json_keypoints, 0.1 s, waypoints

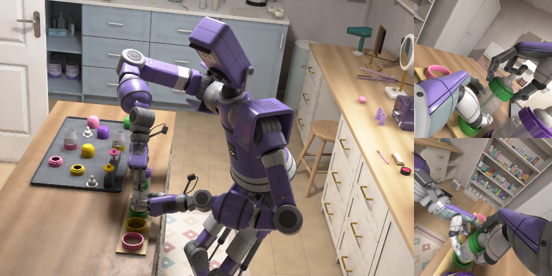R 449 61 141, 0 -1 -100, 51 86 -1, 47, tips 14 15 124, 24 78 125, 6 77 125, -10 41 58. L 446 67 79, 31 -90 -31, -95 -33 0, 49, tips 15 -16 124, 24 -79 126, 6 -79 126, -10 -43 55. Base. Camera 1128 1507 1155, -48 -75 -46, -86 49 10
{"right": {"points": [449.6, 62.2, 261.2, 432.5, 32.6, 141.4, 466.2, 90.3, 141.0], "thumb": [13.6, 15.5, 124.4], "index": [24.3, 77.6, 125.5], "middle": [6.3, 77.0, 125.3], "ring": [-9.8, 40.8, 58.0]}, "left": {"points": [408.6, 174.9, 115.3, 413.5, 55.7, 78.5, 478.5, 78.2, 78.7], "thumb": [14.8, -15.6, 124.3], "index": [24.2, -79.5, 125.6], "middle": [6.4, -79.2, 125.6], "ring": [-9.9, -43.2, 55.4]}, "base": [0.0, 0.0, 0.000]}

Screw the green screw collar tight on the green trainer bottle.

{"right": {"points": [449.9, 62.0, 260.2, 424.9, 53.9, 140.2, 474.7, 70.5, 140.2], "thumb": [15.7, 36.2, 121.1], "index": [23.0, 67.1, 124.1], "middle": [6.0, 67.1, 123.0], "ring": [-9.8, 41.6, 56.5]}, "left": {"points": [407.7, 175.3, 115.6, 420.5, 58.6, 78.6, 472.0, 77.0, 78.8], "thumb": [18.1, -50.1, 114.3], "index": [21.7, -60.0, 121.5], "middle": [5.5, -59.6, 119.2], "ring": [-9.9, -43.2, 55.3]}, "base": [0.4, -0.7, 0.000]}
